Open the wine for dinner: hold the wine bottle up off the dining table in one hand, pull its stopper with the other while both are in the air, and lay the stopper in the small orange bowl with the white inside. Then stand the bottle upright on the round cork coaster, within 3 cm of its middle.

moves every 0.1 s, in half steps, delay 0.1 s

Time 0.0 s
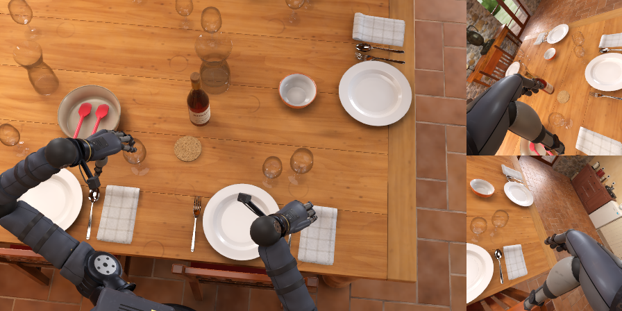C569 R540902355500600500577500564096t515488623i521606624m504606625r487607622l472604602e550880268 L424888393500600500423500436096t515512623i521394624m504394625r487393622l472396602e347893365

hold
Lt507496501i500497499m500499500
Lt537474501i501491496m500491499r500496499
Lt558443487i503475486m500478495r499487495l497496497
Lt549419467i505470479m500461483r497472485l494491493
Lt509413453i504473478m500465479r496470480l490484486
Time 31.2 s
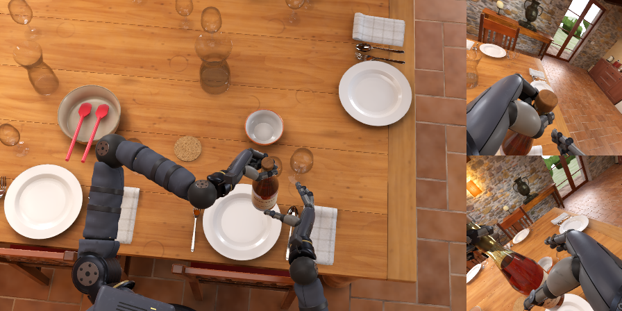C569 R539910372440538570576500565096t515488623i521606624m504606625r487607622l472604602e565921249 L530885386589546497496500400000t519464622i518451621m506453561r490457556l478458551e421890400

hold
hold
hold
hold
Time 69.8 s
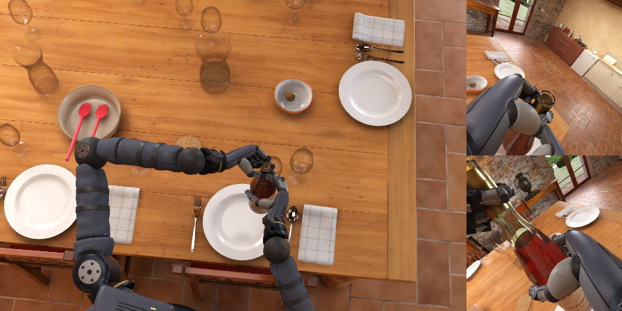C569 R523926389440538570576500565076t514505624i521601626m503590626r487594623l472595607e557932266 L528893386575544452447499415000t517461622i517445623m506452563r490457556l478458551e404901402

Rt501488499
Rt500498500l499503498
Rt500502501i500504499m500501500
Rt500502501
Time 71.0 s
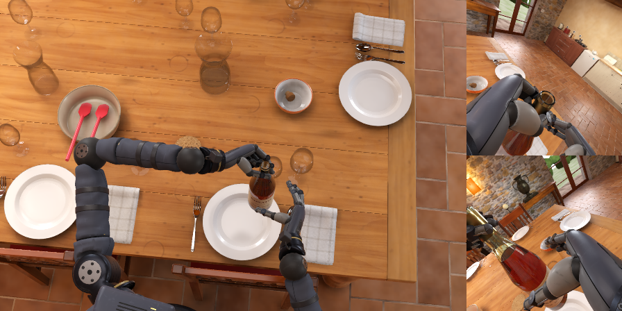C569 R536918374440538571576500565096t515487623i521606624m504607625r488606622l473602604e564925248 L527893387576545453448499415000t517461622i517446623m506452563r490457556l478458551e402901402

R529480463 L465498531500490500500
R520484474 L457498537501488502500
R512488482 L451500545501486502500
L442500552502484501500e444502487
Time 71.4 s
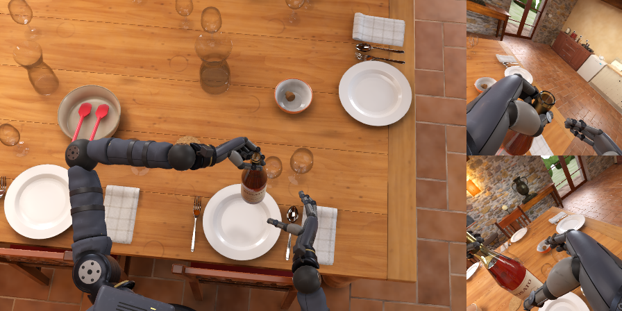C569 R542914367440538570576500565096t515487623i521606624m504607625r488606622l473602604e566923241 L519894395580544459455499411000t517461622i517446623m506452563r490457556l478458551e393903401

L435502558502482501500
L431502563501482502500t506456469m500502500
L430504568501480502500
L432504567502480501500
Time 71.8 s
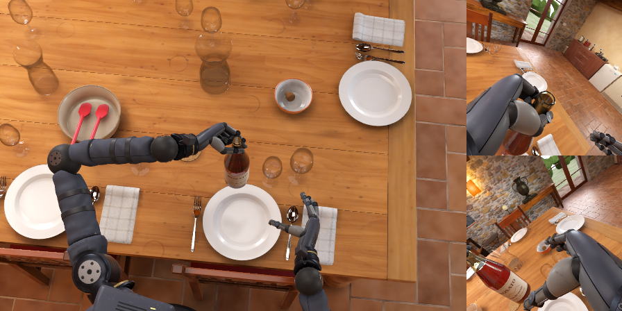C569 R542914366440538570576500565096t515487623i521606624m504607625r488606622l473602604e566923241 L506896410585545471468499405000t517461622i517446623m506452563r490457556l478458551e380905396

L433512563501480502500
L433522563501478502500
L436532560502478501500
R499498496 L439544555501478502500
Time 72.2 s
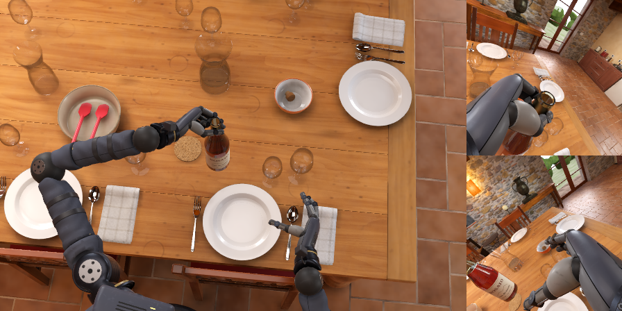C569 R542914366440538570576500565096t515487623i521606624m504607625r488606622l473602604e566923241 L493900423588545483482499402000t517461622i517446622m506452563r490457556l478458551e372907392

L441552550501478502500
L445556547501478502500
L449558546501478502500
L449560546501478502500
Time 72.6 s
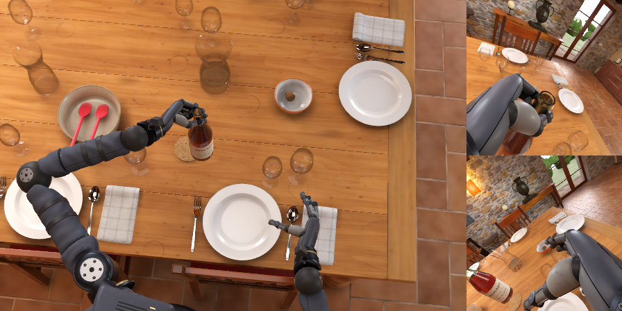C569 R542914366440538570576500565096t515487623i521606624m504607625r488606622l473602604e566923241 L479914438589545500500499400000t517461622i517446622m506452563r490457556l478458551e361909385

L451560541501480502500
L458558535501484502500
L466554528501486502500
L474548520501488502500
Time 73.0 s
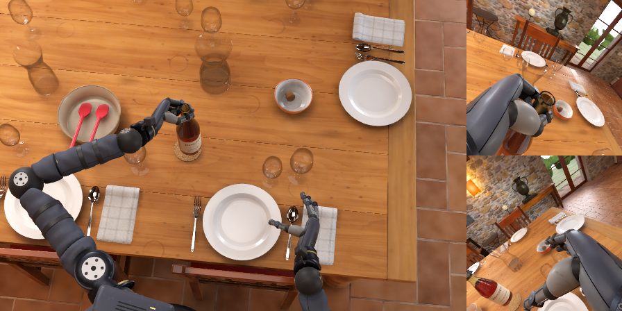C569 R542914366440538570576500565096t515487623i521606624m504607625r488606622l473602604e566923241 L469929448588546512514499401000t517461622i517446622m506452563r490457556l478458551e357909382

L481540514501492502500e498506501
L488532508501494502500e501506502
L490524503e501504502
L494514500501498502500e501500502
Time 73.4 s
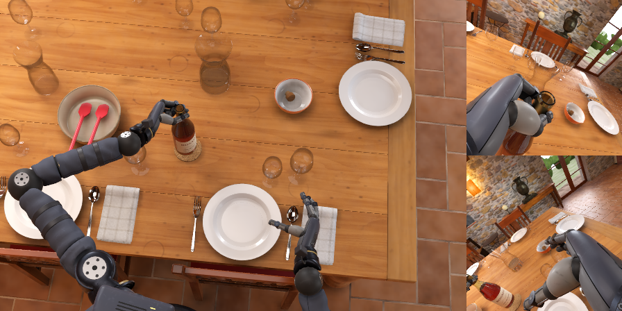C569 R542914366440539570576500565096t515487623i521606624m504607625r488606622l473602604e566923241 L466938452587546517519500402000t517461622i517446622m506452563r490457556l478458551e357910382

L496504499e501500502
Le501500502
L498494494
hold
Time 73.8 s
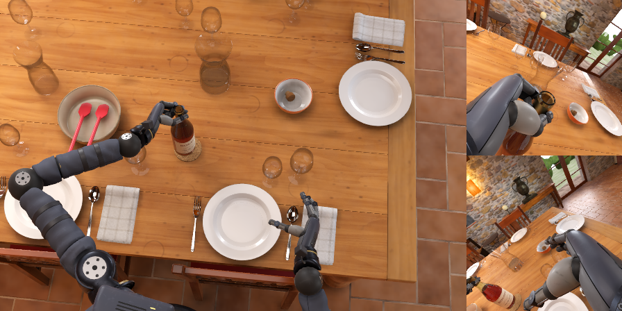C569 R542914366440538570576500565096t515487623i521606624m504607625r488606622l473602604e566923241 L465941452587546518520500402000t517461622i517446622m506452563r490457556l478458551e357911382

hold
hold
hold
Lt507456468i510542468
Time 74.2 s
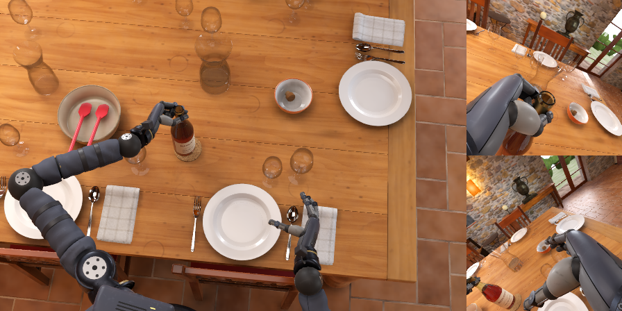C569 R542914366440538570576500565096t515487623i521606624m504607625r488606622l473602604e566923241 L465941452587546518520500402000t517461622i517446622m506452563r490457556l478458551e357911382

hold
hold
hold
hold
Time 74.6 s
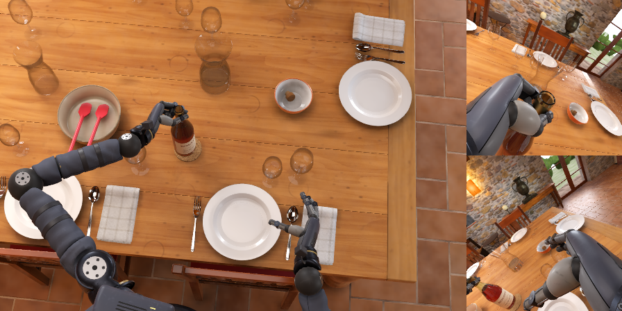C569 R542914366440538570576500565096t515487623i521606624m504607625r488606622l473602604e566923241 L465941452587546518520500402000t517461622i517446622m506452563r490457556l478458551e357911382

hold
hold
hold
hold
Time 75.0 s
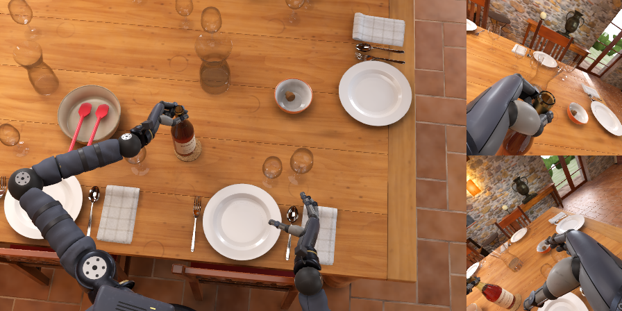C569 R542914366440538570576500565096t515487623i521606624m504607625r488606622l473602604e566923241 L465941452587546518520500402000t517461622i517446622m506452563r490457556l478458551e357911382

hold
hold
hold
hold
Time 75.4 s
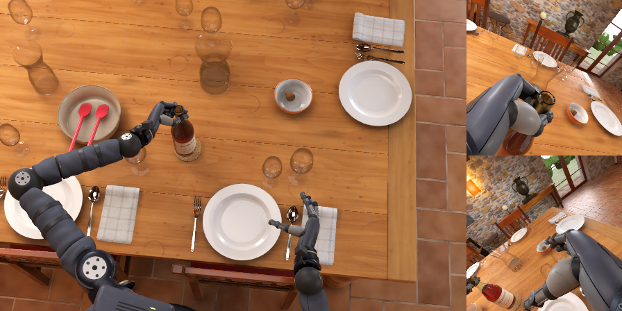C569 R542914366440538570576500565096t515487623i521606624m504607625r488606622l473602604e566923241 L465941452587546518520500402000t517461622i517446622m506452563r490457556l478458551e357911382

hold
hold
hold
hold
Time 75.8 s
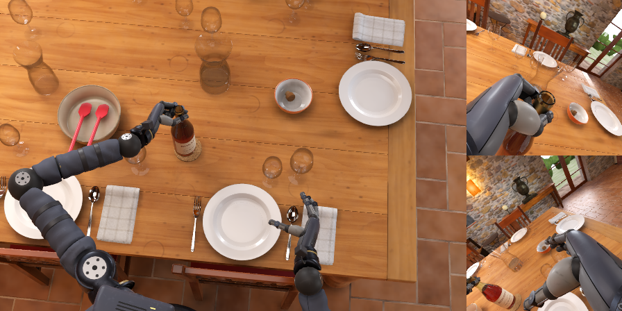C569 R542914366440538570576500565096t515487623i521606624m504607625r488606622l473602604e566923241 L465941452587546518520500402000t517461622i517446622m506452563r490457556l478458551e357911382

hold
hold
hold
hold
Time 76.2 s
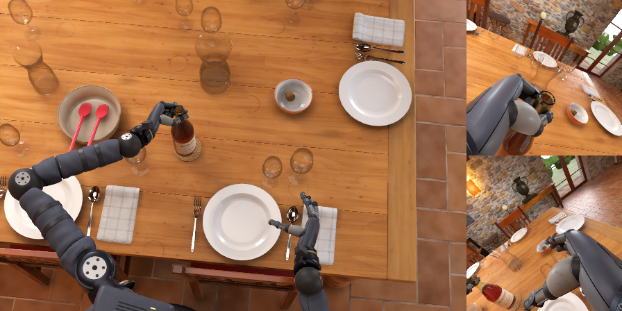C569 R542914366440538570576500565096t515487623i521606624m504607625r488606622l473602604e566923241 L465941452587546518520500402000t517461622i517446622m506452563r490457556l478458551e357911382

hold
hold
hold
hold
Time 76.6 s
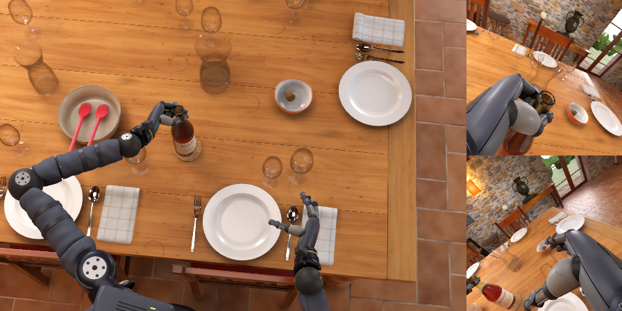C569 R542914366440538570576500565096t515487623i521606624m504607625r488606622l473602604e566923241 L465941452587546518520500402000t517461622i517446622m506452563r490457556l478458551e357911382

hold
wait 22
L502502501
L505510505
L505516505
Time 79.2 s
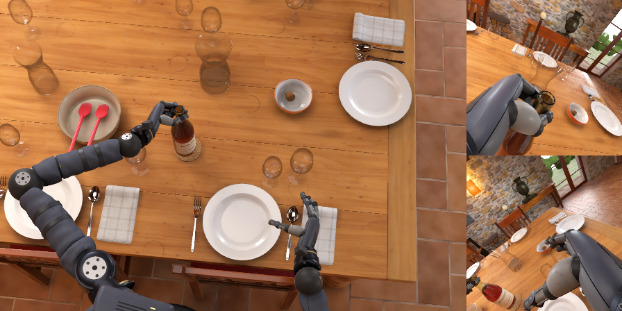C569 R542914366440538570576500565096t515487623i521606624m504607625r488606622l473602604e566923241 L465942453587546518520500402000t517461622i517446622m506452563r489457556l478458551e358911383

L503516503
L502514499t505455468i509542469
L499508496
L497502488
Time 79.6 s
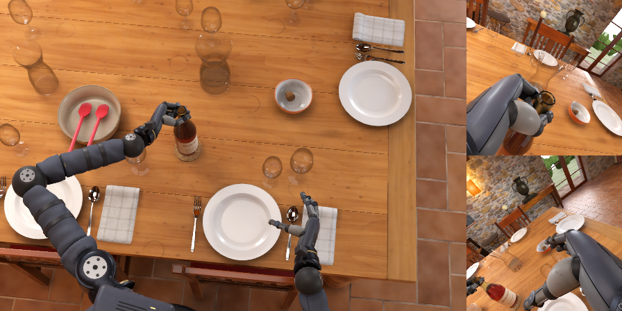C569 R542914367440538570576500565096t515487623i521606624m504607625r488606622l473602604e566923241 L466947454587546518520500402000t517461622i517446622m506452563r490457556l478458551e360911384

L496498485
L497496488
hold
hold
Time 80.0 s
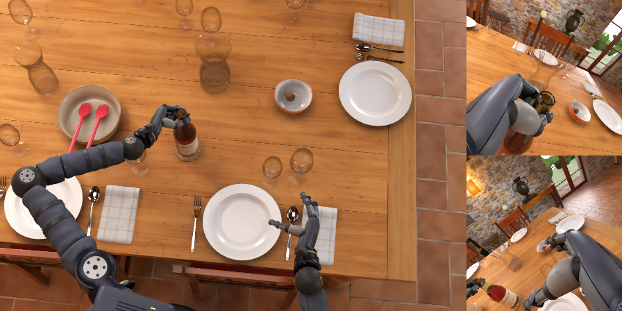C569 R542914366440538570576500565096t515487623i521606624m504607625r488606622l473602604e566923241 L466948453587546518520500402000t517461622i517446622m506452563r490457556l478458551e359911384

hold
hold
hold
hold
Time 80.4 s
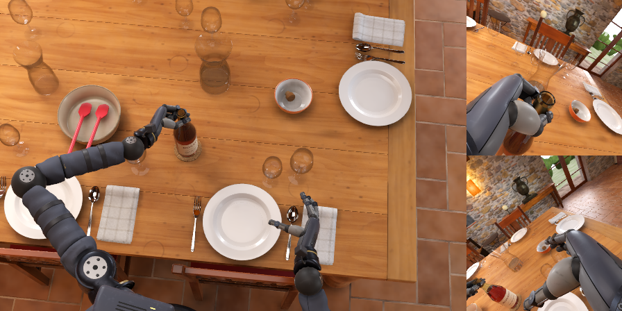C569 R542914366440538570576500565096t515487623i521606624m504607625r488606622l473602604e566923241 L466948453587546518520500402000t517461622i517446622m506452563r490457556l478458551e359911384

Lt502472485i504526486m500501500
Lt500497499i500503499m500500501
Lt500501500i500499500
Lt501501500i500498500m500500501
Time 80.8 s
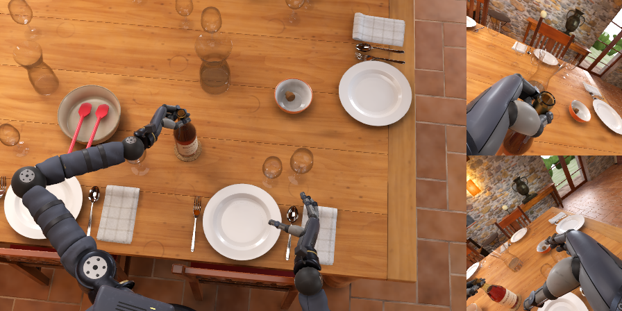C569 R542914366440538570576500565096t515487623i521606624m504607625r488606622l473602604e566923241 L466948453587546518520500402000t516463622i517446623m506452563r489457556l478458551e359911384

Lt501502500i500498500
Lt500508500i499493500m500501502r500501502l500501501
Lt499520501i499479501m500502504r500501504l501502503
Lt499525502i499469502m500503507l501502506
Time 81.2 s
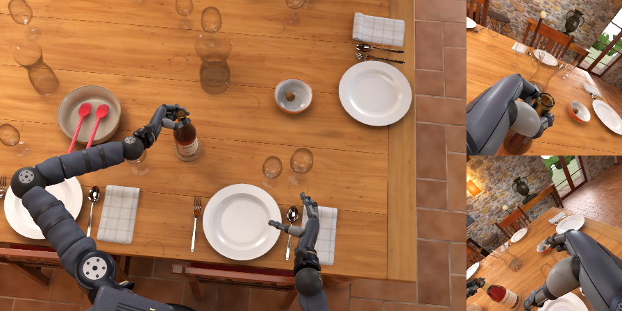C569 R542914366440538570576500565096t515487623i521606624m504607625r488606622l473602604e566923241 L466947452587546518520500402009t516470622i517438623m506453565r490458557l478459552e359911384

Li499480501m500504511r500501506l501501503
Ll500500502
Lt499503500i499501500m500501508r500501505l500500502
Lr500500502
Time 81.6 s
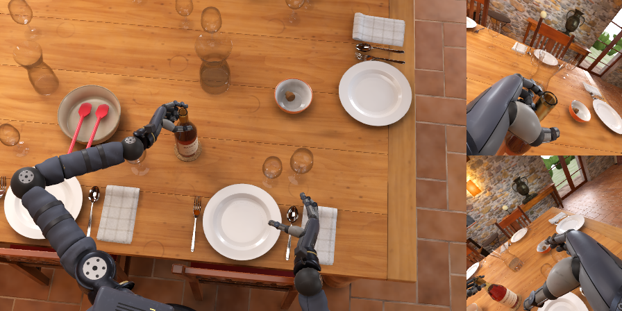C569 R542914366440538570576500565096t515487623i521606624m504607625r488606622l473602604e566923241 L466947452587546518520500402041t516491624i516414625m506457575r490459563l478460556e359911384

Lm500500504r500500502
Ll501500502
L493496498m500501502
L480490495i500499500m500501500
